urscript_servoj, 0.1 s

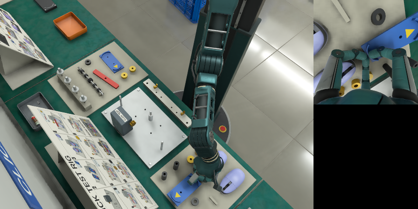R joints -24 15 72 31 -70 89, 476 209 7, 27 -8 -96, 22 -97 14, 3, tips 0 -6 135, 15 8 135, -6 3 136. Torso joints 779. Base. Camera 819 212 1051, -44 -25 -86, -54 84 3
servoj([-0.4271, 0.2654, 1.2513, 0.5369, -1.2254, 1.5586])
rq_move(249)
set_thumb([0.000, -0.006, 0.135])
set_index([0.015, 0.008, 0.135])
set_middle([-0.006, 0.003, 0.136])
set_torso([0.779])
set_base([0.000, 0.000, 0.0000])

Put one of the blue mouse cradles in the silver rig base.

servoj([-0.4269, 0.2613, 1.2846, 0.5318, -1.2483, 1.5732])
rq_move(254)
set_thumb([0.000, 0.006, 0.124])
set_index([-0.005, -0.003, 0.119])
set_middle([0.012, -0.007, 0.117])
set_base([0.000, 0.000, -0.0001])
